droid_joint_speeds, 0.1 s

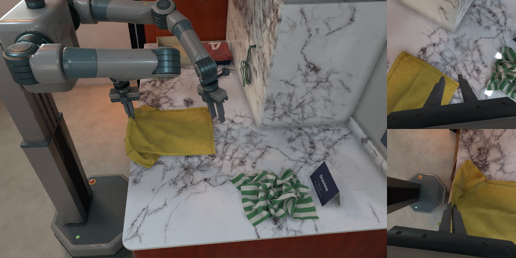R joints 88 -1 -127 132 54 -64 54, 305 36 73, 6 11 -99, 100 0 6, 5. L joints 92 -6 -112 64 87 -70 -68, 709 -107 161, 23 6 -97, 62 -78 10, 41. Torso joints 884. Base. Camera 551 -1078 959, 4 75 -66, 100 -6 -1

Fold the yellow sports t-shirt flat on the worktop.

[-0.06, -0.01, -0.03, 0.02, -0.08, -0.04, 0.05, 1.00, -0.08, 0.19, 0.01, 0.15, -0.06, 0.04, 0.68, 0.68, 0.000, 0.000, 0.000, 0.00]
